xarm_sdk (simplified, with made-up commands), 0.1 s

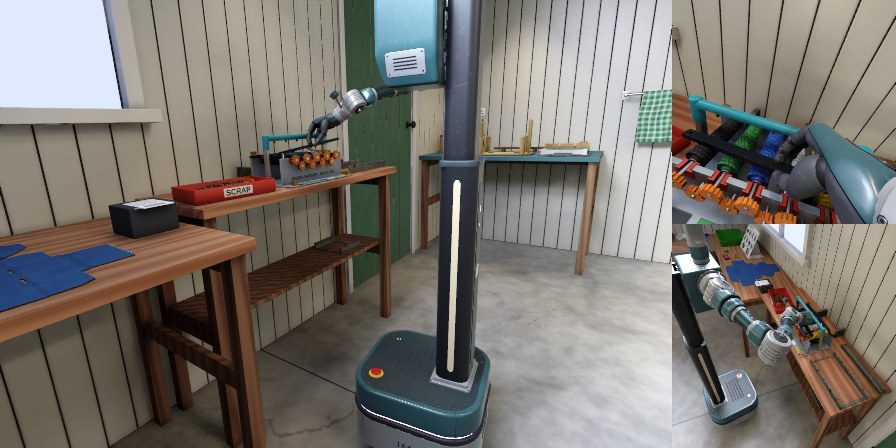R 508 -197 965, 26 40 -88, 96 -20 20, 11, tips 16 35 124, 24 59 125, 6 62 125, -10 43 56, -22 42 51. Base. Camera -290 1073 1015, 47 -84 -25, -88 -48 -4
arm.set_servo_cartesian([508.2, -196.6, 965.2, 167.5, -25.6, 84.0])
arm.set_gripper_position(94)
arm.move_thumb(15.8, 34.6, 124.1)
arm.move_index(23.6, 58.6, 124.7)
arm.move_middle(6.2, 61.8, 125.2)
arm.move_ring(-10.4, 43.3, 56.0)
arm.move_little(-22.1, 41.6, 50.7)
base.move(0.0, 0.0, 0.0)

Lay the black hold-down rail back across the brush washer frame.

arm.set_servo_cartesian([508.7, -197.3, 965.8, 164.4, -25.0, 88.3])
arm.set_gripper_position(0)
arm.move_thumb(14.9, 46.4, 120.0)
arm.move_index(23.2, 55.7, 123.8)
arm.move_middle(5.8, 51.6, 120.5)
arm.move_ring(-10.8, 42.8, 55.6)
arm.move_little(-21.7, 41.5, 51.0)
